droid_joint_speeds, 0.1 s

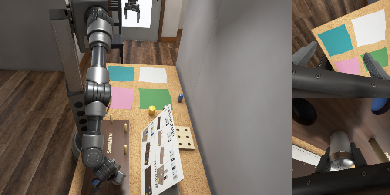R joints -35 65 -69 29 45 49 72, -2 -753 61, 27 23 -94, -64 77 1, 41. L joints 128 43 -119 129 -72 20 -152, 420 290 447, 0 0 -100, 57 -82 0, 110. Torso joints 932. Base. Camera -81 -1175 934, 32 69 -65, 92 -37 6

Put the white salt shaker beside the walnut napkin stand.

[0.01, -0.02, 0.02, -0.03, -0.01, 0.03, -0.01, 0.72, 0.00, -0.01, 0.00, 0.00, 0.00, 0.00, 0.01, 0.00, 0.000, 0.000, 0.000, 0.00]
